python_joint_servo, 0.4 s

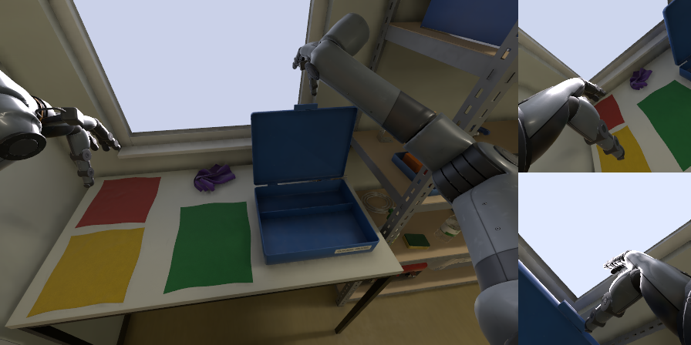R joints 68 51 -43 78 42 -57 26, 807 -252 1257, 42 -12 -90, 90 19 40, 96, tips 17 -13 122, 29 106 123, 6 107 125, -18 107 121. L joints 33 80 -14 129 67 -84 50, 542 273 1197, 0 0 -100, -100 0 0, 96, tips 17 13 122, 29 -106 123, 6 -107 125, -18 -107 121. Torso joints 733. Base. Head -8 42. Camera 133 -11 1495, 74 -10 -67, -14 -99 0
right.servo_j([1.184, 0.897, -0.746, 1.353, 0.740, -0.989, 0.459])
right.gripper.move(0.096)
right.move_thumb(0.017, -0.013, 0.122)
right.move_index(0.029, 0.106, 0.123)
right.move_middle(0.006, 0.107, 0.125)
right.move_ring(-0.018, 0.107, 0.121)
left.servo_j([0.584, 1.392, -0.252, 2.246, 1.174, -1.469, 0.880])
left.gripper.move(0.096)
left.move_thumb(0.017, 0.013, 0.122)
left.move_index(0.029, -0.106, 0.123)
left.move_middle(0.006, -0.107, 0.125)
left.move_ring(-0.018, -0.107, 0.121)
torso.move(0.733)
base.move(0.000, 0.000, 0.000)
head.move(-0.140, 0.734)

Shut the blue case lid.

right.servo_j([1.196, 0.886, -0.702, 1.357, 0.832, -1.194, 0.603])
right.move_index(0.029, 0.106, 0.124)
left.servo_j([0.584, 1.391, -0.253, 2.246, 1.173, -1.469, 0.881])
